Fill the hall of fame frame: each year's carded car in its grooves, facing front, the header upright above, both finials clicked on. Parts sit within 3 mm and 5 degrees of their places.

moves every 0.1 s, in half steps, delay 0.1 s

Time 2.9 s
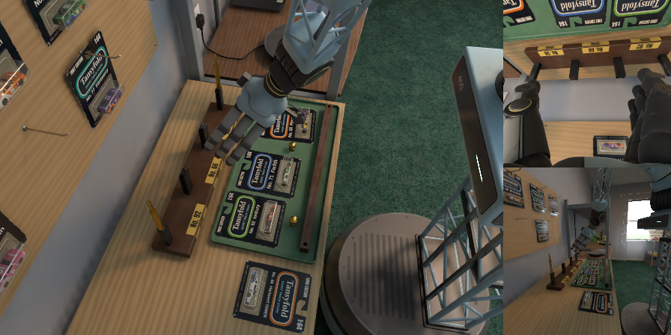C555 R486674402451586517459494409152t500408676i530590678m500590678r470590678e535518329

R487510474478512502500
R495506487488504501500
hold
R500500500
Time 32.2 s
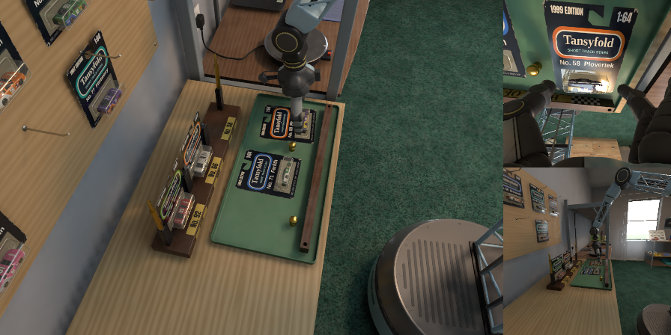C555 R531712449516599499515499599106t500434676i530625656m500563679r470625656e575546423

hold
hold
R506514499
R510528498
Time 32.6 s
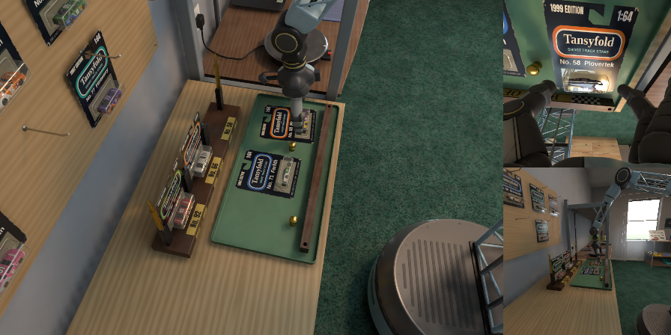C555 R531712448516599499515498599106t500434676i530625656m500563679r470625656e575546423

R510532499
R508526500
R506518499
R501510498
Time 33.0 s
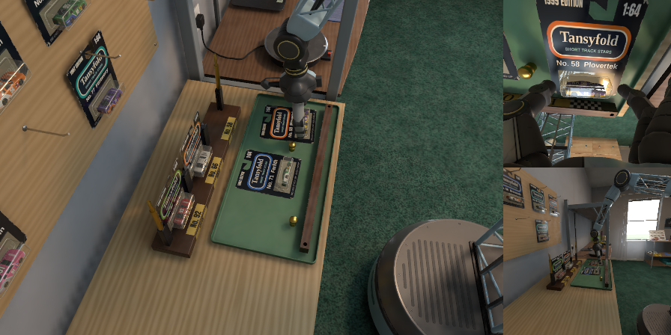C555 R533719448516599499515498599106t500434676i530625656m500563679r470625656e573550423

R500504500
hold
hold
hold
Rt500507500i500501499m500490501r500501499
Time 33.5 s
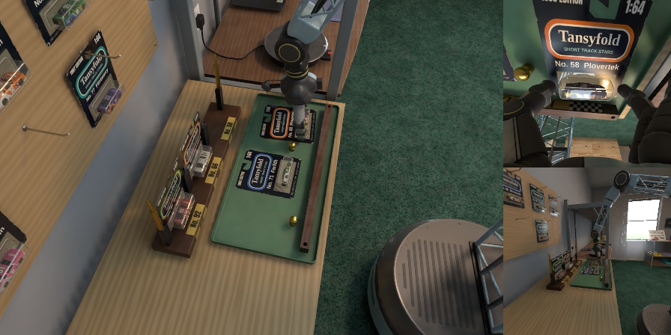C555 R533720448516599499515498599106t500434676i530625656m500563679r470625656e573551423

hold
Rm500490501
Rm500490500
hold
